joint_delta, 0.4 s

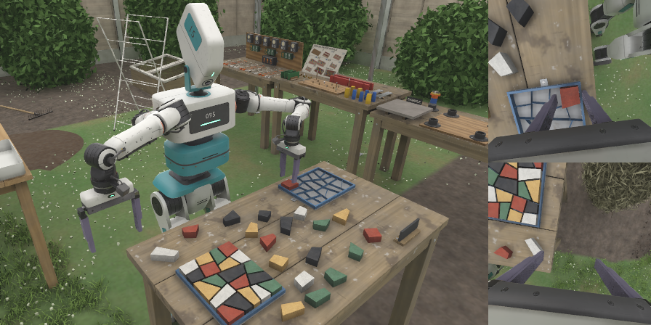R joints 116 2 103 76 61 84 106, 431 -551 198, 0 0 -100, 0 -100 0, 128. L joints 72 62 -72 124 -96 96 -31, 372 256 70, 0 -1 -100, -100 2 0, 62. Torso joints 368. Base. Camera 1279 -817 873, -66 59 -47, 66 75 1

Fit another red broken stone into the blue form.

R498503501494500501503500 L500496499496500502500500 B504500489
